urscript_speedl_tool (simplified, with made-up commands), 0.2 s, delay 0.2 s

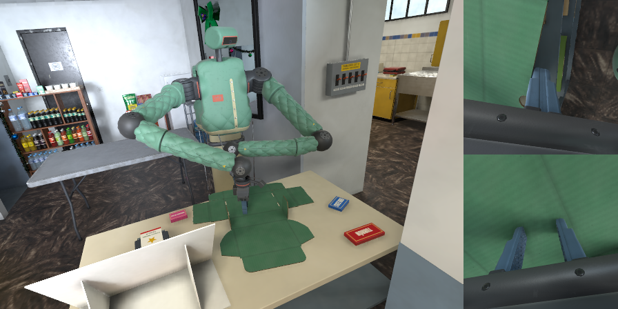R -4 661 923, 0 100 0, -10 0 -99, 42. L -38 679 1124, 6 93 -37, -14 38 92, 0. Base. Camera 676, -4 39 92, 100 10 0

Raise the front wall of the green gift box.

right: speedl(in_tool([0.000, 0.000, 0.000, 0.00, 0.00, 0.00]), a=5)
right: rq_move(158)
left: speedl(in_tool([0.001, -0.060, -0.067, 0.14, -0.02, 0.01]), a=5)
left: rq_move(255)
set_base([0.000, 0.000, 0.00])
